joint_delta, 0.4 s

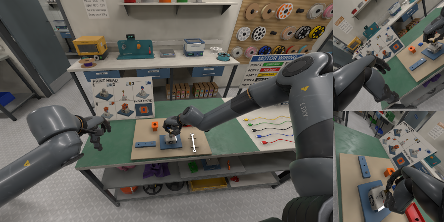R joints 98 61 -136 104 2 -10 113, 577 -143 101, 0 1 -100, 85 53 1, 0, tips 15 33 107, 25 54 109, 6 44 69, -13 40 61. L joints 26 63 -30 142 42 -87 57, 482 158 263, 0 0 -100, -99 15 0, 69, tips 17 -4 124, 27 -89 125, 6 -90 125, -13 -40 66. Torso joints 757. Camera 132 -19 668, 73 -17 -66, -22 -98 0

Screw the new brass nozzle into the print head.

R471438602610849041649500t504511495i499491494m500500496r500501496 L499501502501501500500499t500501500i500500500m500500500r500500500
